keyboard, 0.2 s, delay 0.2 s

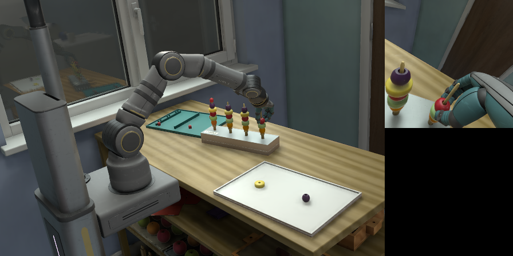R 193 621 1566, -19 95 26, 82 1 58, 18, tips 13 22 104, 19 53 105, 6 53 105. Base. Camera 746, -5 37 93, 99 12 0

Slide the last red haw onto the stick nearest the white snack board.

> r6 s1 z4 thumb 0 -3 0 index 0 2 0 middle 0 3 0
